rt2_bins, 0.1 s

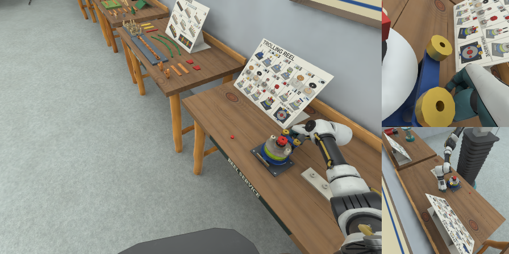R 474 -565 865, 0 0 -100, 100 0 0, 3, tips 15 34 124, 16 60 125, 7 44 66, -10 41 58, -21 41 53. Base. Camera 67 -19 1554, 64 -11 -76, -18 -98 0

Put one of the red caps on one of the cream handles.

0 128 128 130 128 128 128 255 128 128 128 128 128 128 128 128 128 128 128 128 128 128 128 128 128 128
